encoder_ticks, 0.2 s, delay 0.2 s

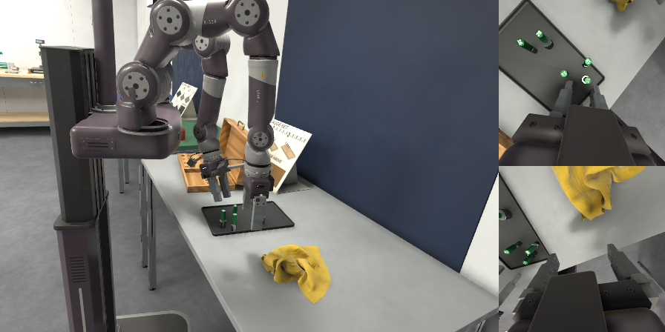R joints 16 27 40 108 1 5 -17, 338 -268 152, -1 0 -100, 1 -100 0, 94. L joints -46 34 50 105 -3 -33 1, 289 -56 108, 26 -31 -91, -75 -67 1, 36. Torso joints 900. Base. Camera 128 -992 562, 24 91 -34, 97 -22 9
2229,2360,2503,3279,2059,2102,1851,94,1529,2439,2615,3239,2011,1675,2056,36,900,0,0,2048

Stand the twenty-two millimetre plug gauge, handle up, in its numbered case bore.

2228,2360,2504,3278,2061,2101,1849,94,1489,2480,2606,3189,2032,1684,2035,36,900,0,0,2048
